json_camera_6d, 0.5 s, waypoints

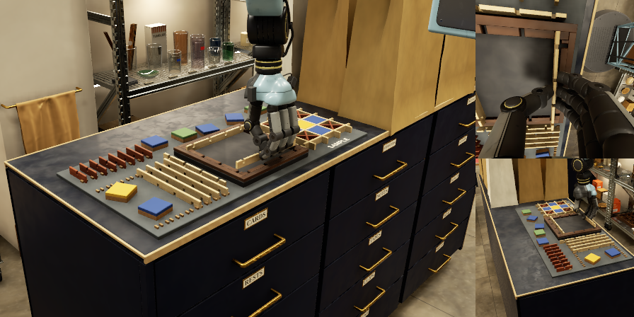R 72 -28 1266, 2 94 34, 73 22 -65, 0, tips 0 -13 175, 30 10 178, 0 10 178, -30 10 178. Base. Camera 574, 2 -91 -42
{"arm": {"position": [0.072, -0.028, 1.266], "rotation": [0.683, -0.265, 0.681, 0.731, 0.221, -0.646], "gripper": 0.000, "thumb": [0.000, -0.013, 0.175], "index": [0.030, 0.010, 0.178], "middle": [0.000, 0.010, 0.178], "ring": [-0.030, 0.010, 0.178]}, "base": [0.000, 0.000, 0.000]}

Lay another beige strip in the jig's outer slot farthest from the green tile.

{"arm": {"position": [0.074, -0.023, 1.271], "rotation": [0.684, -0.264, 0.680, 0.729, 0.221, -0.647], "gripper": 0.000, "thumb": [0.000, 0.007, 0.165], "index": [0.030, 0.000, 0.173], "middle": [0.000, -0.002, 0.173], "ring": [-0.030, -0.001, 0.173]}, "base": [0.000, 0.000, 0.000]}
